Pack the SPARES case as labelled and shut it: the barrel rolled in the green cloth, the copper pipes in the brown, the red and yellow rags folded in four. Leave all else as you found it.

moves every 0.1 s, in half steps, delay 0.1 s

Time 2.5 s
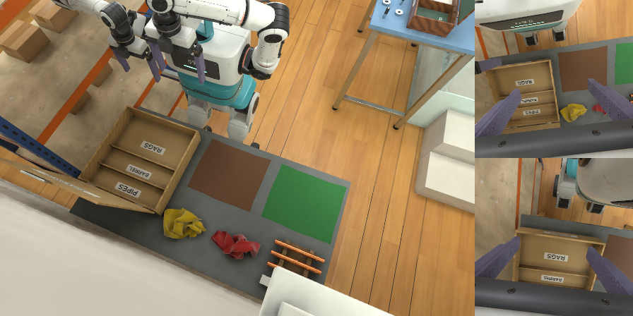C566 R400717434500600500593500462128e342665479 L450675397500600500593500462128e519637408

hold
B495500500
B482500500
B467500500
B455500500
B449500500
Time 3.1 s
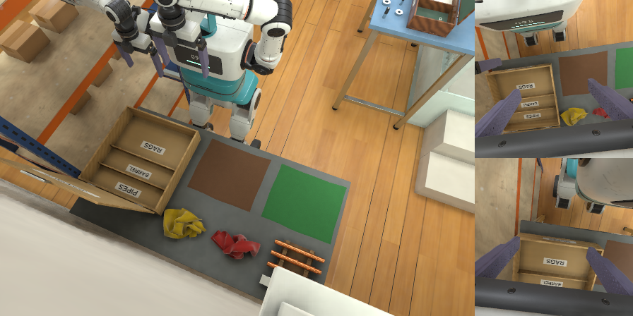C566 R403717443500600500593500462128e345665486 L454675406500600500593500462128e521637415

B451500500
B461500500
B476500500
B492500501
B501500505
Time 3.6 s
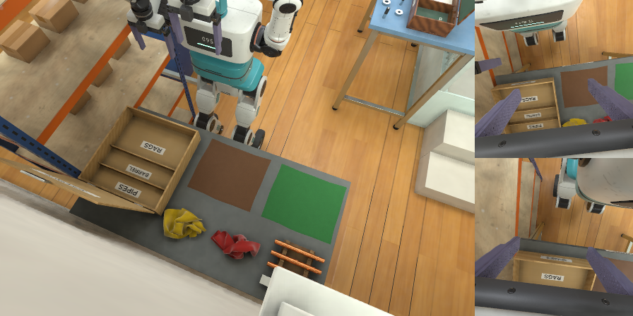C566 R412717463500600500593500462128e353665507 L462675426500600500593500462128e530637436

B503500511
B503500518
B503500525
B503500532
B504500539
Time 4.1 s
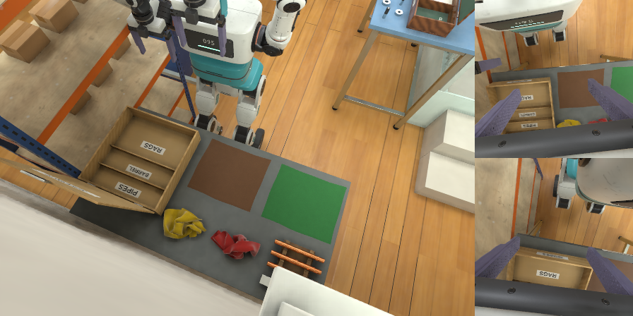C566 R413717456500600500595500468128e353665500 L466675423500600500595500468128e533637438

R502500499 B505500545
L503500500 B505500550
B506501555
B507501561
B508501565
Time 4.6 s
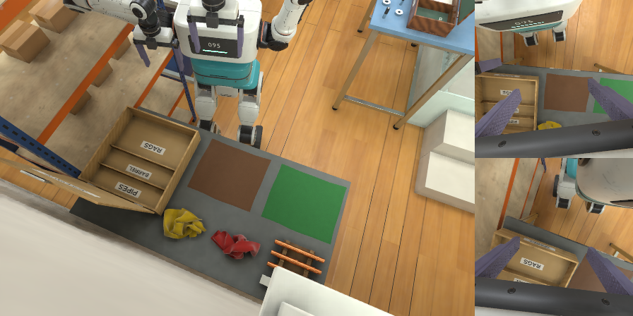C566 R422717442500600500599500487128e354664475 L480675420500600500599500487128e542637446

B508500569
B508500573
B509500577
B509501579
L502500499 B509501581
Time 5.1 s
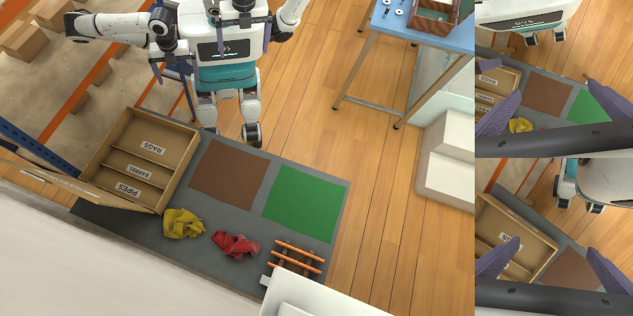C566 R439717425500600500599500515128e364664438 L501675419500600500599500515128e553637461

B509501582
B510501583
B510501583
B510500583
B509500582
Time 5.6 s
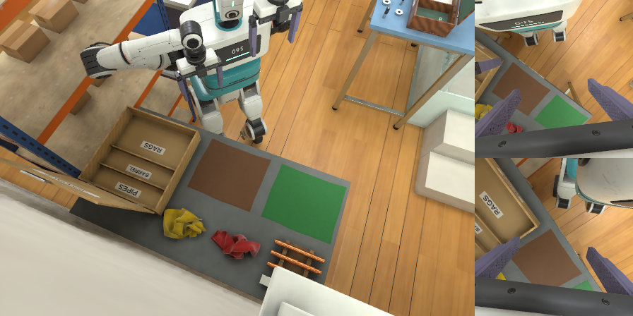C566 R463717411500600500589500545128e388664401 L524675425500600500589500545128e560637482

B509501580
B509501578
B509501575
B508500572
B508500568
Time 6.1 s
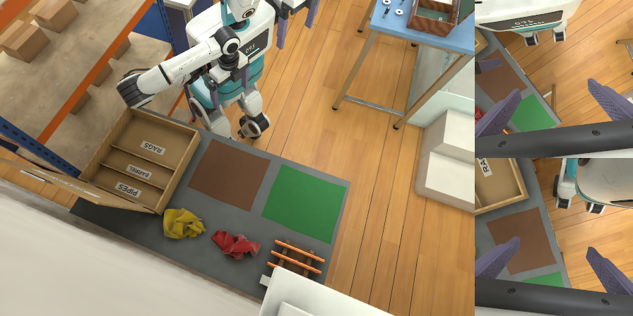C566 R489717406500600500572500569128e420664374 L543675438500600500572500569128e561637503

B507500564
B507501559
B506501554
B506500548
L499500498 B505500542
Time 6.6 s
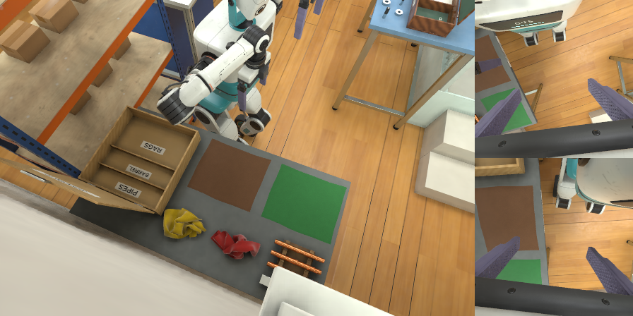C566 R509717408500600500554500584128e451664360 L554675451500600500554500584128e557637519

B504500536
B503500530
B503500523
B502500516
R499500498 B501500509
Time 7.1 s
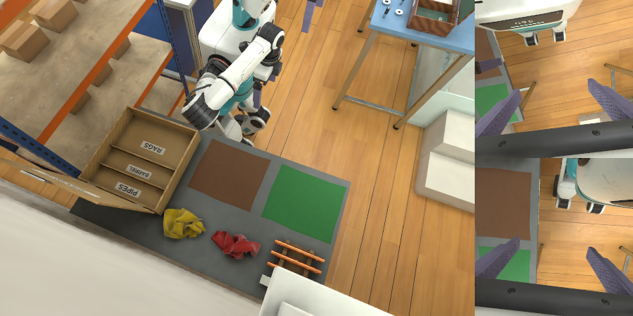C566 R519717410500600500544500590128e468664356 L559675458500600500544500590128e553637527

L499500498 B502500503
B509500500
B521500500
B534500500
B545500500
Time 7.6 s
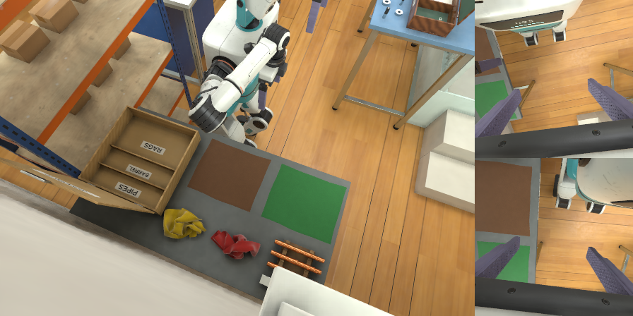C566 R524717408500600500543500590128e474665354 L564675456500600500543500590128e556637526

B554500500
B559500500
B562500500
B563500500
B561500500
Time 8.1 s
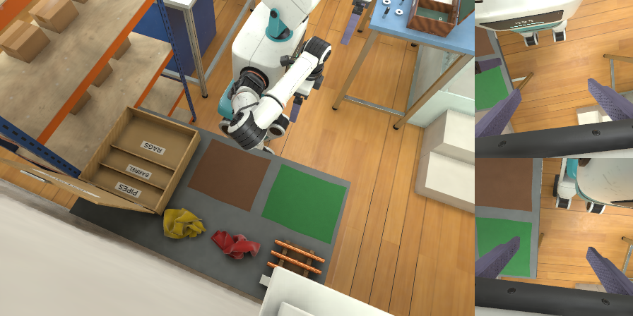C566 R553717394500600500543500590128e501665341 L592675443500600500543500590128e582637513

B557500500
B550500500
B540500500
B529500500
B517500500
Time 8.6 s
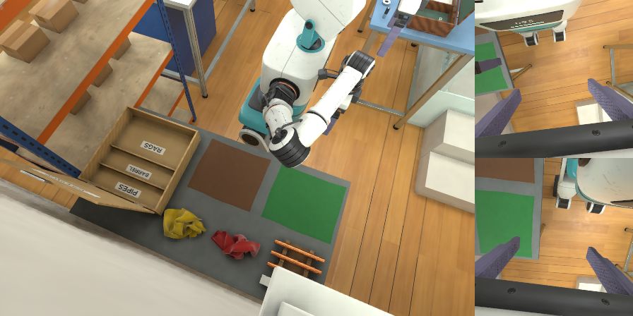C566 R578717382500600500543500590128e527665328 L618675430500600500543500590128e609637500

B506500499
B500500496
B499500492
B501500487
B502500481
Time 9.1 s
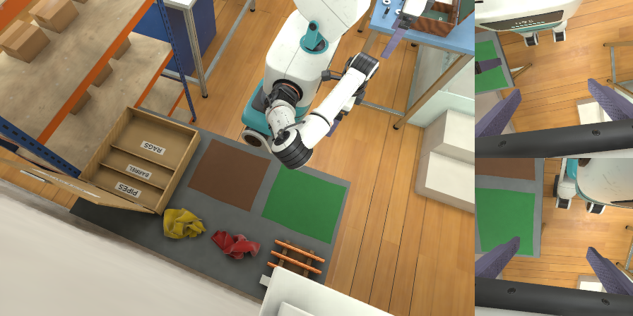C566 R579717381500600500545500589128e530665326 L619675428500600500545500589128e613637497

B502500476
B501500472
R497500500 B501500467
B501500462
B502500457
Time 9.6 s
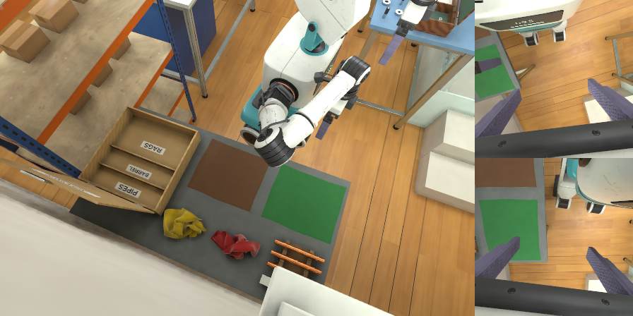C566 R572717377500600500554500584128e518665328 L617675420500600500554500584128e618637490

B502500453
B502500449
B502500445
B502500441
L499500498 B502500437
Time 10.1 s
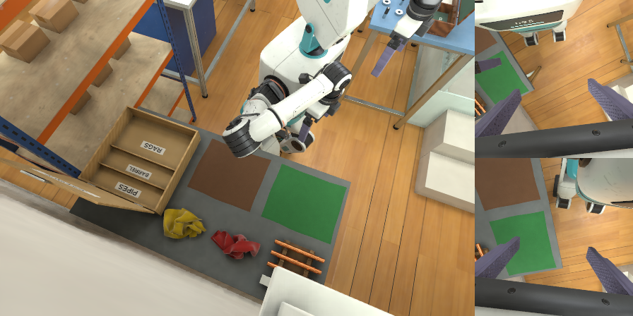C566 R558717373500600500569500572128e497665335 L611675407500600500569500572128e626637476

B503500434
B503500431
B503500428
B502499425
B502499423
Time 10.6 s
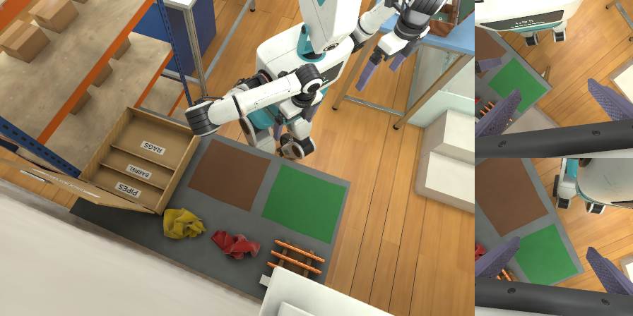C566 R539717372500600500586500551128e471665350 L599675390500600500586500551128e631637454

B503500421
B503500419
B503500417
R498500501 B503500416
B503500415
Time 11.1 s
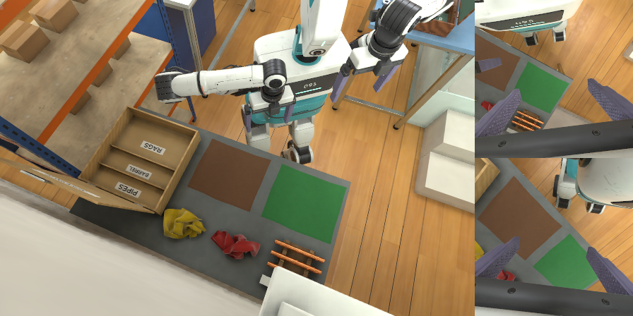C566 R517717377500600500597500523128e445665377 L579675376500600500597500523128e629637427

B503500415
B503500415
B503500415
B503499415
B504499416
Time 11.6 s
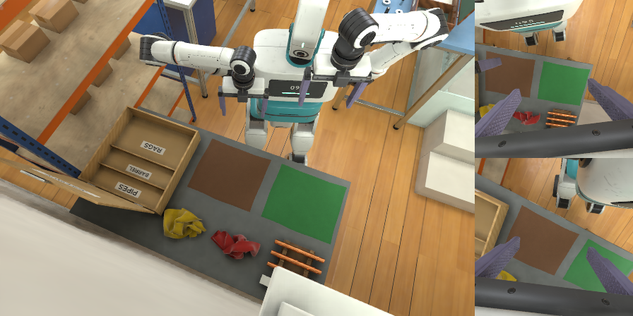C566 R496717389500600500600500490128e429665413 L555675368500600500600500490128e619637400

B504500417
B503500418
B502500420
B502500422
B503500424
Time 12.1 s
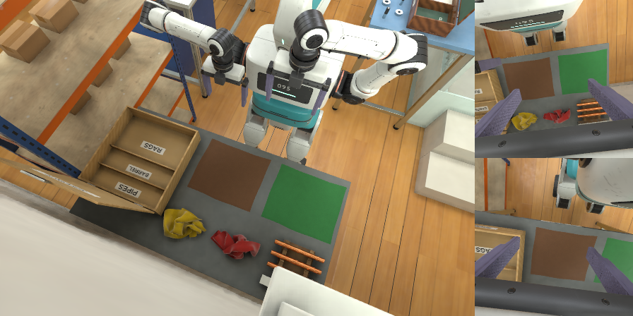C566 R482717407500600500591500460128e425665450 L531675368500600500592500460128e601637379

B503500426
B503500429
B503500432
B502500435
B502499439
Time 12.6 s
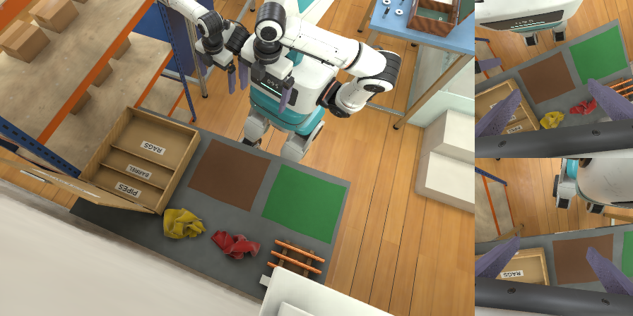C566 R473717425500600500577500436128e431665483 L511675375500600500577500436128e581637366

B502499442
B502500446
B502500451
B502500455
R499500498 B501500459
